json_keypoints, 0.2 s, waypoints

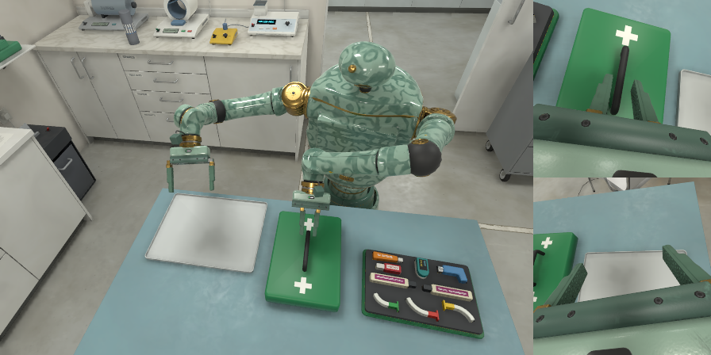R 612 -393 242, 70 32 -64, 42 -91 0, 110. L 552 -43 120, 66 16 -73, 23 -97 -1, 28. Base. Camera 1100 92 931, -63 -30 -72, -39 92 -4
{"right": {"points": [528.3, -432.2, 318.9, 584.5, -334.6, 241.9, 639.5, -452.4, 242.3]}, "left": {"points": [472.4, -61.7, 207.8, 557.2, -66.1, 119.7, 546.2, -19.1, 119.9]}, "base": [0.0, 0.0, 0.000]}

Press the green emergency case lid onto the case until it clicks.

{"right": {"points": [528.4, -432.3, 318.8, 584.6, -334.7, 241.8, 639.6, -452.4, 242.2]}, "left": {"points": [472.5, -61.9, 207.1, 557.4, -66.3, 119.0, 546.4, -19.4, 119.3]}, "base": [0.0, 0.2, 0.000]}
